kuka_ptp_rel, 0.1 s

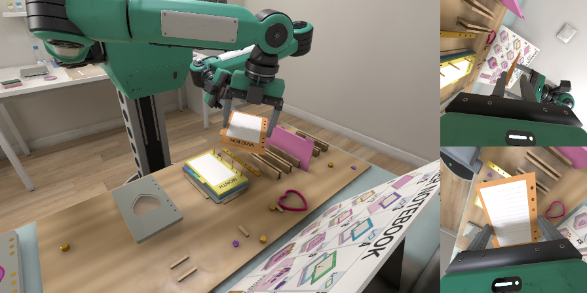R joints 107 8 -105 70 -68 92 -72, 642 1 183, -10 -11 -99, 75 65 -15, 96. L joints 91 28 -108 137 2 -103 38, 535 63 185, 98 -7 -19, 21 36 91, 28. Torso joints 551. Base. Camera 996 -348 449, -67 50 -55, 60 80 0

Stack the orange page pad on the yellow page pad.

R: PTP_REL {A1 -0.67, A2 2.30, A3 0.40, A4 4.25, A5 -1.91, A6 -1.90, A7 -4.95}
R: GRIP(86.2)
L: PTP_REL {A1 -2.20, A2 1.00, A3 3.91, A4 0.06, A5 3.33, A6 -0.86, A7 3.72}
